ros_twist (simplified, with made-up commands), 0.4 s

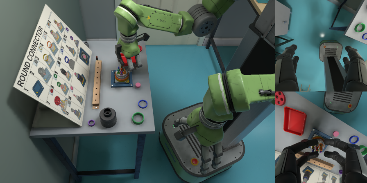R 438 -221 86, 0 0 -100, -17 99 0, 12, tips 18 -14 131, 18 14 131, -18 14 131, -18 -15 131. L 404 201 176, 0 0 -100, 0 -100 0, 126, tips 18 74 147, 18 -74 147, -18 -74 147, -18 74 147. Base. Camera 667 343 749, -26 -52 -81, -92 40 4

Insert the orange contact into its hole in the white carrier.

right_twist: {linear: {x: 0.001, y: 0.000, z: -0.002}, angular: {x: 0.00, y: 0.00, z: 0.00}}
right_gripper: {position: 0.001}
right_thumb: {thumb_x: 0.000, thumb_y: 0.012, thumb_z: -0.001}
right_index: {index_x: 0.000, index_y: -0.018, index_z: 0.000}
right_middle: {middle_x: 0.000, middle_y: -0.014, middle_z: 0.000}
right_ring: {ring_x: 0.000, ring_y: 0.014, ring_z: 0.000}
left_twist: {linear: {x: 0.000, y: 0.000, z: 0.000}, angular: {x: 0.00, y: 0.00, z: 0.00}}
left_gripper: {position: 0.126}
left_thumb: {thumb_x: 0.000, thumb_y: 0.000, thumb_z: 0.000}
left_index: {index_x: 0.000, index_y: 0.000, index_z: 0.000}
left_middle: {middle_x: 0.000, middle_y: 0.000, middle_z: 0.000}
left_ring: {ring_x: 0.000, ring_y: 0.000, ring_z: 0.000}
cmd_vel: {linear: {x: 0.000, y: 0.000}, angular: {z: 0.000}}
